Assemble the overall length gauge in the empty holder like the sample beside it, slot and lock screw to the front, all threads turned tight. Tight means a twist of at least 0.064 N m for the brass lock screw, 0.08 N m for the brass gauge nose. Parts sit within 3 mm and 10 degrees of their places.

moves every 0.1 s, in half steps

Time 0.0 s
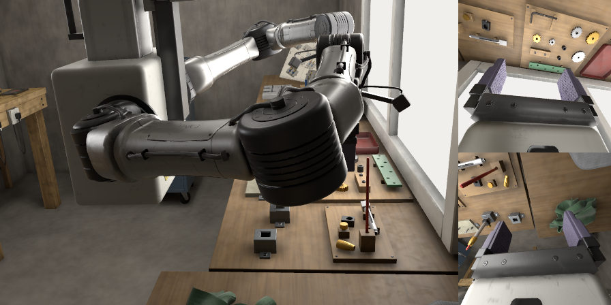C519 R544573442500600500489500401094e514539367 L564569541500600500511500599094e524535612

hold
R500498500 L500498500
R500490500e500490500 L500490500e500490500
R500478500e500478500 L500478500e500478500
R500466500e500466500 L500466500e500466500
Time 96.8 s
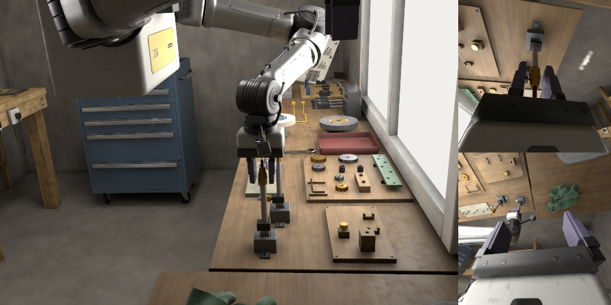C519 R544518442500600500489500401094e514485367 L512596479500600500402500520030e550525547

L500474500
L500450500
L502432499
L502430499
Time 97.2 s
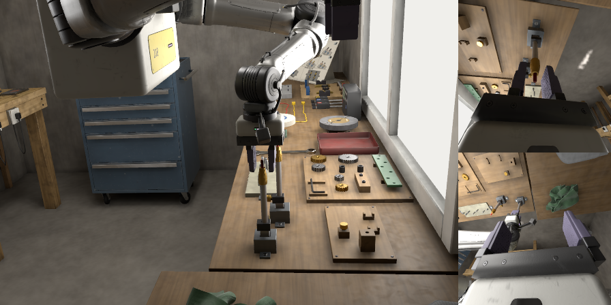C519 R544518442500600500489500401094e514485367 L512587479500600500402500520030e551519547

L510436499502496499500e506464505
L527450498504490501504
L547474496506482500500
L568496496508476498500
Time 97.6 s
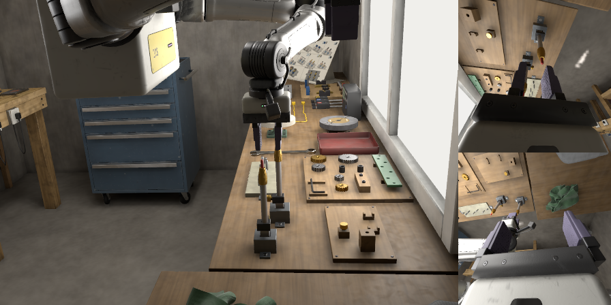C519 R544518442500600500489500401094e514485367 L517577478500600502401500513030e552512549

L584526495507472496500
L593552496505470494500
L590576499501468496500
L581590506497468499500
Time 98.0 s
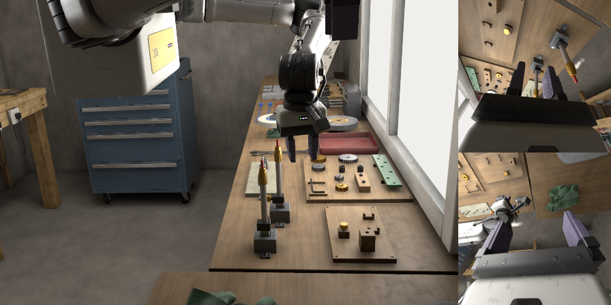C519 R544518442500600500489500401094e514485367 L535586477502600506400503492034e552516551

L574600510496470499500
L569604514494470500500
L563598514494472500500
L555588514494474500500
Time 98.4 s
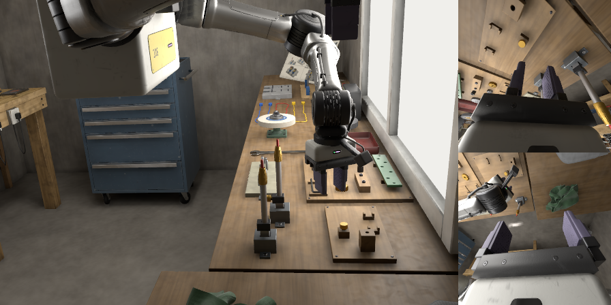C519 R544518442500600500489500401094e514485367 L550606480500600503405501470034e548528554

L541570510494480500500
L530554509496486499500
L516530505497492499500
L506512500
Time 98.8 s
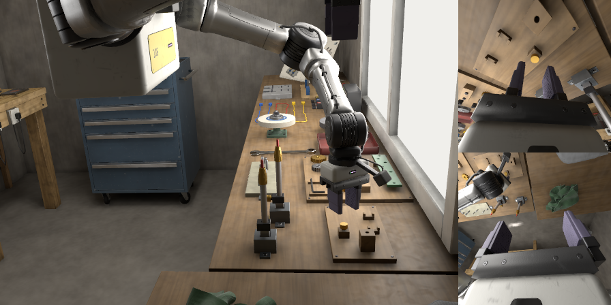C519 R544518442500600500489500401094e514485367 L557618482500600500408500460034e546535554

hold
hold
L500514500
L499530498
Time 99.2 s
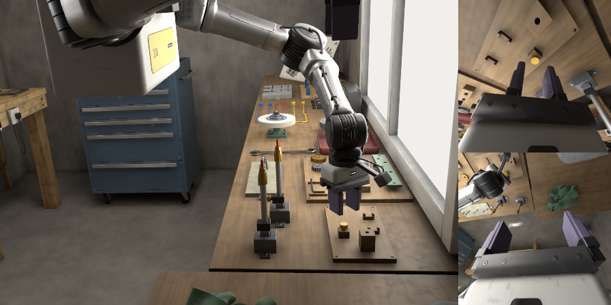C519 R544518442500600500489500401094e514485367 L557619482500600500409500460034e546536554

L499542498
L499542498
L501536502
L498528501
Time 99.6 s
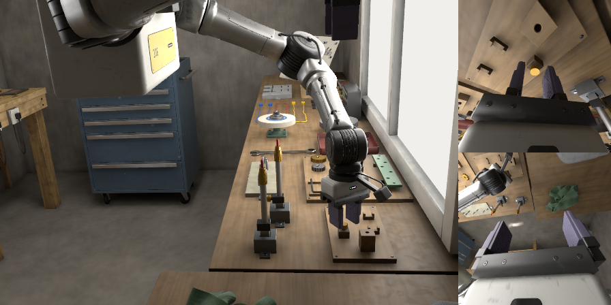C519 R544518442500600500489500401094e514485367 L557627481500600500408500460034e544541551

L500516500
hold
hold
L500498500500500500475
hold
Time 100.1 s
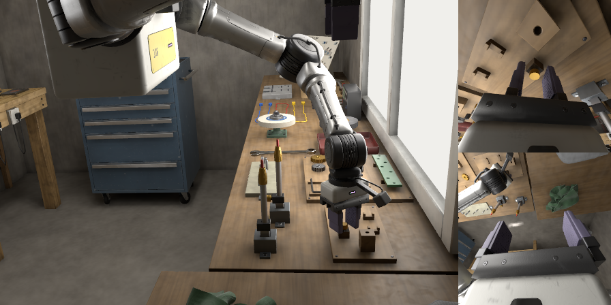C519 R544518442500600500489500401094e514485367 L557629481500600500408500460034e543542551

hold
hold
hold
hold
